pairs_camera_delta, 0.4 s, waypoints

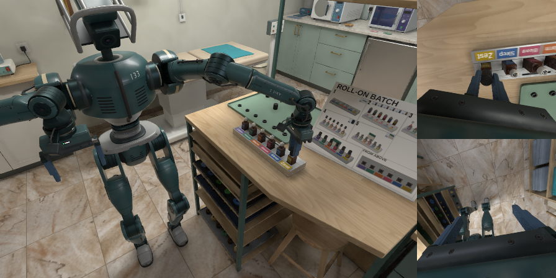R -362 83 673, 4 80 60, -86 33 -39, 110. L 326 43 910, 4 80 60, -21 -58 79, 24. Base. Camera 685, -4 -80 -60

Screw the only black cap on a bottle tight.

R: position x=+0 y=+0 z=+0 | L: position x=+0 y=+1 z=+1 rotation rx=-1.5 ry=-29.9 rz=-22.3 grip=+15
